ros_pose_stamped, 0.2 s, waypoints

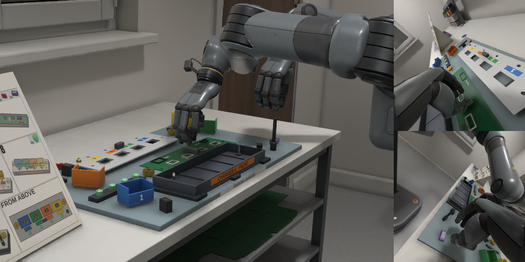R 455 -261 118, 0 1 -100, 9 100 1, 26, tips 17 25 124, 25 68 124, 6 68 125, -15 69 121. L 589 -38 58, -1 0 -100, -6 -100 0, 19, tips 17 -29 124, 25 -65 125, 6 -65 124, -13 -40 67. Base. Camera -139 1297 476, 45 -85 -26, -88 -48 4
right_pose: {position: {x: 0.4550, y: -0.2608, z: 0.1184}, orientation: {x: -0.046, y: -0.999, z: -0.005, w: 0.001}}
right_gripper: {position: 0.0258}
right_thumb: {thumb_x: 0.0171, thumb_y: 0.0255, thumb_z: 0.1237}
right_index: {index_x: 0.0254, index_y: 0.0677, index_z: 0.1245}
right_middle: {middle_x: 0.0056, middle_y: 0.0678, middle_z: 0.1246}
right_ring: {ring_x: -0.0145, ring_y: 0.0688, ring_z: 0.1212}
left_pose: {position: {x: 0.5891, y: -0.0383, z: 0.0579}, orientation: {x: 1.000, y: -0.031, z: -0.005, w: 0.001}}
left_gripper: {position: 0.0194}
left_thumb: {thumb_x: 0.0171, thumb_y: -0.0288, thumb_z: 0.1236}
left_index: {index_x: 0.0251, index_y: -0.0646, index_z: 0.1245}
left_middle: {middle_x: 0.0056, middle_y: -0.0647, middle_z: 0.1242}
left_ring: {ring_x: -0.0131, ring_y: -0.0405, ring_z: 0.0667}
base: {forward: 0.0000, left: 0.0000, turn_left: 0.000}

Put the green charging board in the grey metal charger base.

right_pose: {position: {x: 0.4552, y: -0.2598, z: 0.1184}, orientation: {x: -0.047, y: -0.999, z: -0.005, w: 0.001}}
right_gripper: {position: 0.0263}
right_thumb: {thumb_x: 0.0172, thumb_y: 0.0251, thumb_z: 0.1237}
right_index: {index_x: 0.0253, index_y: 0.0681, index_z: 0.1242}
right_middle: {middle_x: 0.0056, middle_y: 0.0680, middle_z: 0.1247}
right_ring: {ring_x: -0.0150, ring_y: 0.0686, ring_z: 0.1212}
left_pose: {position: {x: 0.5907, y: -0.0415, z: 0.0507}, orientation: {x: 1.000, y: -0.023, z: -0.001, w: 0.003}}
left_gripper: {position: 0.0199}
left_thumb: {thumb_x: 0.0171, thumb_y: -0.0280, thumb_z: 0.1236}
left_index: {index_x: 0.0250, index_y: -0.0648, index_z: 0.1246}
left_middle: {middle_x: 0.0056, middle_y: -0.0649, middle_z: 0.1243}
left_ring: {ring_x: -0.0131, ring_y: -0.0404, ring_z: 0.0662}
